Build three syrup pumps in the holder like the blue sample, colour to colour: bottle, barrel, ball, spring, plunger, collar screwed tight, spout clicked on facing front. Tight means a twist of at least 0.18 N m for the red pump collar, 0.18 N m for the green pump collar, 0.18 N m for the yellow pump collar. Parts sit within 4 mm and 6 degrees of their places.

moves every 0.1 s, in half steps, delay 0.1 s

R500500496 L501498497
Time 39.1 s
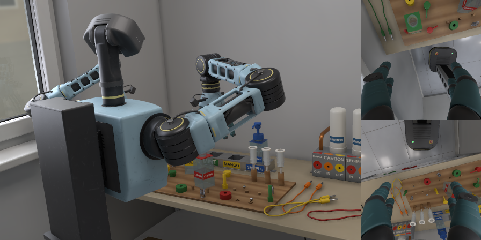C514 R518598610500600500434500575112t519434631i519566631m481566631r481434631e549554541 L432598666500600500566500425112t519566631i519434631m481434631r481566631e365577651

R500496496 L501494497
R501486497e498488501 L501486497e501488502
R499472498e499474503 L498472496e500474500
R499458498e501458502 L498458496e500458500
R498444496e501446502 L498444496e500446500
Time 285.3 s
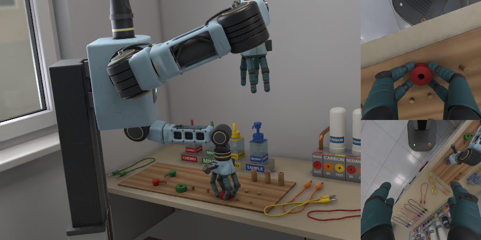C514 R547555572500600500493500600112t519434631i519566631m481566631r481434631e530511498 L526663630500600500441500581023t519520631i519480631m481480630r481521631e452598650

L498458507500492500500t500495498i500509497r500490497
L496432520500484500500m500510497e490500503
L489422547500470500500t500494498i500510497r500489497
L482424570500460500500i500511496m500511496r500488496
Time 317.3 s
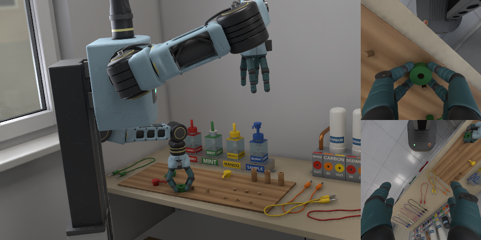C514 R547555572500600500493500600112t519434631i519566631m481566631r481434631e530511498 L486663655500600500400500497023t519520631i519480631m481480631r481520631e419590622

Li500511496
hold
hold
L501470502500496500500
L502440508500490500500e502500493
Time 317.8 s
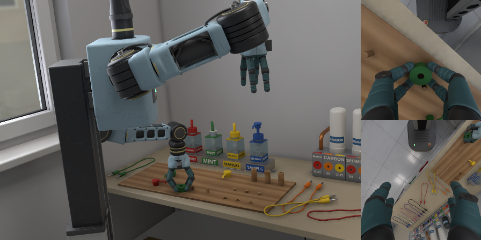C514 R547555572500600500493500600112t519434631i519566631m481566631r481434631e530511498 L486663655500600500400500497023t519519630i519480631m481480631r481520631e419590622

L513418528500478500500e516510497
L523414549500466500500
L534418569500456500500
L539424580500452500500
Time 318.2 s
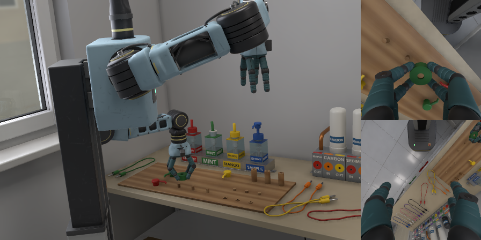C514 R547555572500600500493500600112t519434631i519566631m481566631r481434631e530511498 L488651660500600500401500484023t519519630i519480631m481480631r481520631e420591622

L541428586500450500500
L541432588500450500500
L542434590500450500500
L543434592500450500500
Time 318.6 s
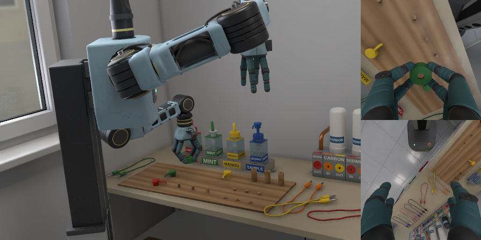C514 R547555572500600500493500600112t519434631i519566631m481566631r481434631e530511498 L495639674500600500409500458023t519519630i519480631m481480631r481520631e432597628

L544436591500450500500
L544438591500452500500e559494605
L545440593502452501500e530474633
L544442595502452501500e515458644
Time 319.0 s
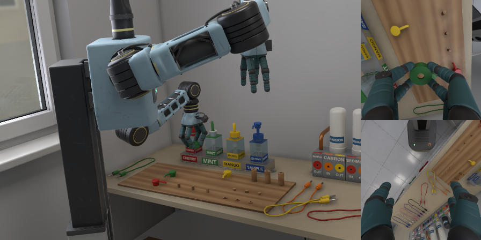C514 R547555572500600500493500600112t519434631i519566631m481566631r481434631e530511498 L503630689500600499424500435023t519519630i519480631m481480631r481520631e446600640

L544442595502450499500e523452631
L544444595502450499500e536448612
L546446595502450499500e550450596
L548448594502452499500e552444587
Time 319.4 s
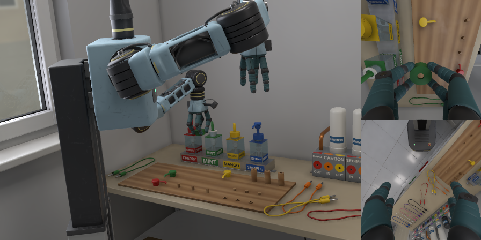C514 R547555572500600500493500600112t519434631i519566631m481566631r481434631e530511498 L510621705500600499445499417023t519519630i519480631m481480631r481520631e450593662

L548450596502452499500e546434588
L546454597501452498500e540420590
L547460601501450498500e537408587
L544472597501452498500e543412573
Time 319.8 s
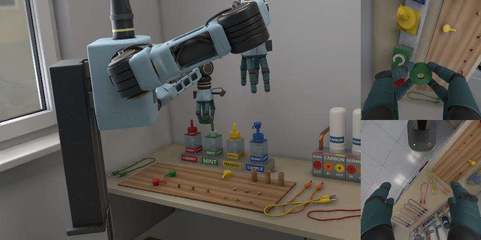C514 R547555572500600500493500600112t519434631i519566631m481566631r481434631e530511498 L518613720499600499469499405023t519519630i519480631m481480631r481520631e458583676

L533498576502462499500e539438545
L519522549504468499500
L509526522504448499500
L504518505504418499500
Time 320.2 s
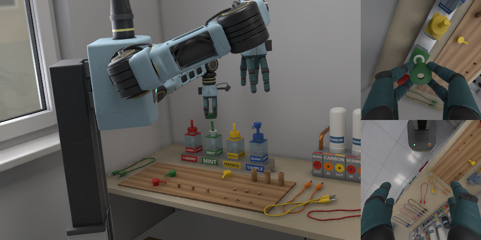C514 R547555572500600500493500600112t519434631i519566631m481566631r481434631e530511498 L524613732499600499491499400023t519519630i519480631m481480631r481520631e464572685

L499508498502392499500
L499502496502378499500
L499500496500374500500
L499500496500374500500
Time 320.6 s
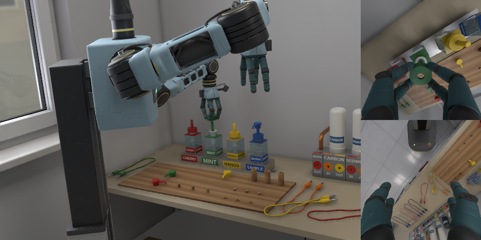C514 R547555572500600500493500600112t519434631i519566631m481566631r481434631e530511498 L524615733500600500547500412023t519519630i519480631m481480631r481520631e467575683

L499500496501374502500
L499498496501374502500
L499498496502372501500
L497498497502372501500e530510481
